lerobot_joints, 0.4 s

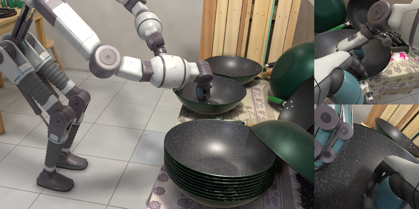R joints 75 10 -53 55 72 -57 -59, 807 70 558, 2 1 -100, 17 98 2, 7, tips 24 39 133, 26 78 135, 9 54 93. L joints 72 51 -79 112 27 -37 91, 622 45 652, -9 -58 -81, -99 1 10, 69, tips 27 -29 153, 29 -114 155, 11 -122 156. Torso joints 393. Base. Camera 923 -1478 1347, -20 87 -46, 97 23 2
{"right_j1.pos": 75.0, "right_j2.pos": 10.3, "right_j3.pos": -53.5, "right_j4.pos": 54.7, "right_j5.pos": 71.9, "right_j6.pos": -57.3, "right_j7.pos": -58.6, "right_grip.pos": 6, "right_thumb_x.pos": 24.3, "right_thumb_y.pos": 39.0, "right_thumb_z.pos": 133.1, "right_index_x.pos": 26.5, "right_index_y.pos": 77.7, "right_index_z.pos": 135.1, "right_middle_x.pos": 8.5, "right_middle_y.pos": 54.2, "right_middle_z.pos": 92.8, "left_j1.pos": 72.2, "left_j2.pos": 50.5, "left_j3.pos": -78.7, "left_j4.pos": 112.1, "left_j5.pos": 26.5, "left_j6.pos": -36.9, "left_j7.pos": 91.1, "left_grip.pos": 58, "left_thumb_x.pos": 26.8, "left_thumb_y.pos": -29.1, "left_thumb_z.pos": 153.3, "left_index_x.pos": 28.9, "left_index_y.pos": -114.4, "left_index_z.pos": 154.5, "left_middle_x.pos": 11.1, "left_middle_y.pos": -122.3, "left_middle_z.pos": 156.1, "t1.pos": 393.2, "forward.pos": 0.0, "left.pos": 0.0, "turn_left.pos": 0.0}

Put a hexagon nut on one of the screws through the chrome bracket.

{"right_j1.pos": 74.6, "right_j2.pos": 10.5, "right_j3.pos": -53.6, "right_j4.pos": 55.4, "right_j5.pos": 71.6, "right_j6.pos": -57.1, "right_j7.pos": -58.3, "right_grip.pos": 5, "right_thumb_x.pos": 24.2, "right_thumb_y.pos": 39.1, "right_thumb_z.pos": 133.0, "right_index_x.pos": 26.2, "right_index_y.pos": 77.1, "right_index_z.pos": 135.2, "right_middle_x.pos": 8.5, "right_middle_y.pos": 54.2, "right_middle_z.pos": 93.5, "left_j1.pos": 72.4, "left_j2.pos": 50.5, "left_j3.pos": -78.9, "left_j4.pos": 111.9, "left_j5.pos": 27.0, "left_j6.pos": -36.8, "left_j7.pos": 90.8, "left_grip.pos": 45, "left_thumb_x.pos": 26.4, "left_thumb_y.pos": -33.0, "left_thumb_z.pos": 152.8, "left_index_x.pos": 31.0, "left_index_y.pos": -111.7, "left_index_z.pos": 154.0, "left_middle_x.pos": 5.6, "left_middle_y.pos": -120.8, "left_middle_z.pos": 154.5, "t1.pos": 393.2, "forward.pos": -0.1, "left.pos": 0.0, "turn_left.pos": 0.0}
